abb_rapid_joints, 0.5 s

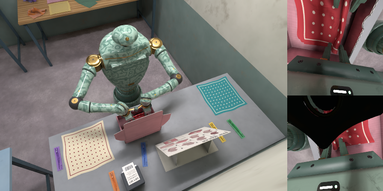R joints 87 44 -92 111 -116 74 -44, 455 -105 847, 0 36 -93, 100 -1 0, 24. L joints 83 13 -85 96 109 -111 26, 455 1 846, 0 -2 -100, -100 2 0, 24. Torso joints 265. Base. Camera 1016 -264 2039, -50 22 -84, 39 92 1
T_ROB_R: MoveAbsJ [86.6,43.7,-91.9,111.4,-116.1,74.4,-44.1], vmax, fine, tool0;
T_ROB_R: g_MoveTo 23.6;
T_ROB_L: MoveAbsJ [82.6,13.5,-84.8,95.7,109.1,-111.2,25.9], vmax, fine, tool0;
T_ROB_L: g_MoveTo 23.9;
Set_torso [265.4];
Set_base [0.0,0.0,0.0];

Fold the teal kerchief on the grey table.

T_ROB_R: MoveAbsJ [94.8,45.1,-90.1,113.3,-110.2,80.3,-45.8], vmax, fine, tool0;
T_ROB_L: MoveAbsJ [90.5,14.0,-82.8,97.3,120.2,-116.5,30.0], vmax, fine, tool0;
